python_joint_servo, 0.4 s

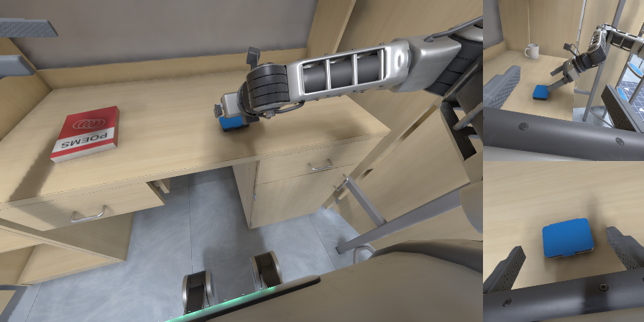R joints 98 40 -101 122 -139 74 87, 510 -105 84, 76 7 -65, 9 -100 0, 110. L joints 44 39 2 96 -59 87 -46, 446 203 275, 11 -99 -7, -99 -10 -11, 110. Torso joints 238. Camera 114 -18 346, 62 -15 -77, -24 -97 0
right.servo_j([1.703, 0.698, -1.761, 2.130, -2.420, 1.292, 1.525])
right.gripper.move(0.110)
left.servo_j([0.773, 0.676, 0.030, 1.675, -1.023, 1.514, -0.798])
left.gripper.move(0.110)
torso.move(0.238)

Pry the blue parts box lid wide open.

right.servo_j([1.614, 0.671, -1.796, 2.053, -2.533, 1.235, 1.542])
